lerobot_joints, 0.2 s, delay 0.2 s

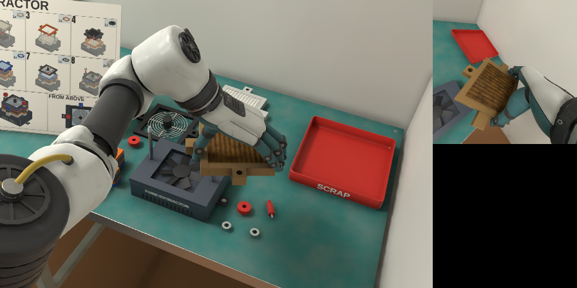R joints -14 69 105 28 -77 86, 381 -580 204, 0 0 -100, 43 -90 0, 96, tips 15 -15 121, 22 114 119, 4 114 120, -12 114 118, -28 108 100. Torso joints 451. Base. Camera -135 -725 733, 69 24 -69, 38 -92 6
{"j1.pos": -14.2, "j2.pos": 68.7, "j3.pos": 105.1, "j4.pos": 28.2, "j5.pos": -76.8, "j6.pos": 86.2, "grip.pos": 100, "thumb_x.pos": 15.0, "thumb_y.pos": -15.3, "thumb_z.pos": 120.8, "index_x.pos": 21.9, "index_y.pos": 114.4, "index_z.pos": 118.7, "middle_x.pos": 4.0, "middle_y.pos": 114.4, "middle_z.pos": 120.0, "ring_x.pos": -12.3, "ring_y.pos": 114.3, "ring_z.pos": 117.6, "little_x.pos": -27.8, "little_y.pos": 107.9, "little_z.pos": 99.8, "t1.pos": 450.7, "forward.pos": 0.0, "left.pos": 0.0, "turn_left.pos": 0.0}

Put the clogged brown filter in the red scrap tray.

{"j1.pos": -14.1, "j2.pos": 68.6, "j3.pos": 104.9, "j4.pos": 28.2, "j5.pos": -76.7, "j6.pos": 86.0, "grip.pos": 100, "thumb_x.pos": 12.0, "thumb_y.pos": 9.7, "thumb_z.pos": 123.8, "index_x.pos": 21.0, "index_y.pos": 88.4, "index_z.pos": 125.7, "middle_x.pos": 4.0, "middle_y.pos": 103.4, "middle_z.pos": 122.0, "ring_x.pos": -11.4, "ring_y.pos": 105.4, "ring_z.pos": 120.5, "little_x.pos": -27.7, "little_y.pos": 107.8, "little_z.pos": 99.8, "t1.pos": 450.7, "forward.pos": -7.9, "left.pos": -38.7, "turn_left.pos": 4.5}
